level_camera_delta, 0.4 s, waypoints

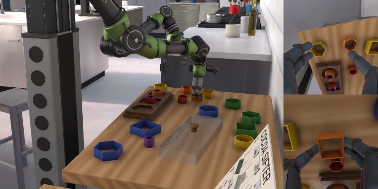R 257 469 1541, 0 100 0, -31 0 -95, 45, tips 0 -30 145, 12 31 146, -12 31 146. L 169 366 1768, 0 100 0, 84 0 -54, 74, tips 0 46 146, 12 -45 147, -12 -45 147. Base. Camera 1336, 0 29 96, 100 0 0

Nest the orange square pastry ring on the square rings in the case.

R439452485500500500485t500512498i500489498m500489498 L500500500500500500499t500500500i500500500m500500500 B500500500
